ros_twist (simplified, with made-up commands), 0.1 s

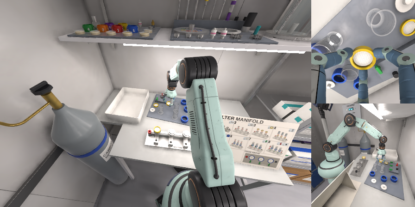R 537 -235 126, 2 0 -100, 93 -36 2, 40, tips 0 -28 146, 24 14 145, -24 14 145. Base. Camera 40 170 724, 63 -35 -69, -48 -87 0

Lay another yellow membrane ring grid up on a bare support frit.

twist: {linear: {x: -0.254, y: 0.042, z: 0.040}, angular: {x: -0.03, y: 0.00, z: 0.79}}
gripper: {position: 0.025}
thumb: {thumb_x: 0.000, thumb_y: 0.000, thumb_z: 0.000}
index: {index_x: 0.000, index_y: 0.000, index_z: 0.000}
middle: {middle_x: 0.000, middle_y: 0.000, middle_z: 0.000}
cmd_vel: {linear: {x: 0.000, y: 0.000}, angular: {z: 0.00}}
